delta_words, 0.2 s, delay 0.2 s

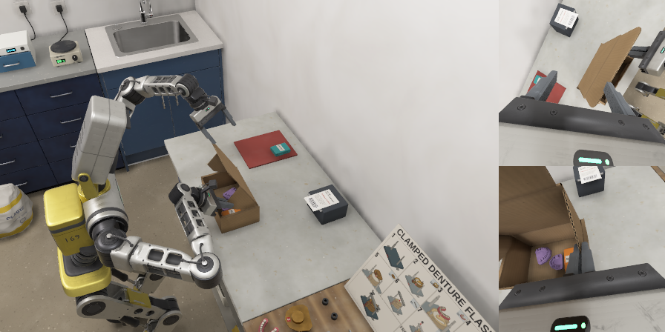R -84 1103 987, 74 60 31, 39 -1 -92, 2. L -105 903 1158, 53 83 -15, -72 35 -60, 88. Base. Camera 1242, -1 68 73, 100 1 0

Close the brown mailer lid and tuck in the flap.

R right 0 tipaway 0 close 2 L right 32 down 26 near 50 tipaway 5 cw 13 tipleft 4 B500500500
